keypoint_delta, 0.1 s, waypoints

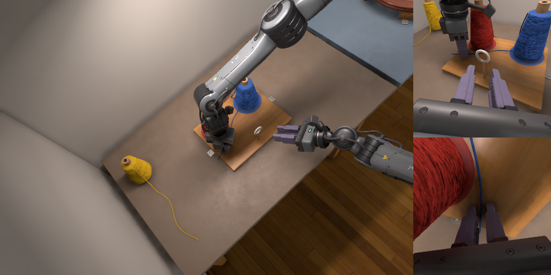R -134 1025 418, -1 100 -7, 97 0 -24, 17. L 64 935 417, -87 37 32, 43 25 87, 26. Base. Camera 1056, -17 90 41, 98 19 0

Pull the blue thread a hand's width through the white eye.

R499502501504500499495500501 L500500500500496502502503499 B500500500
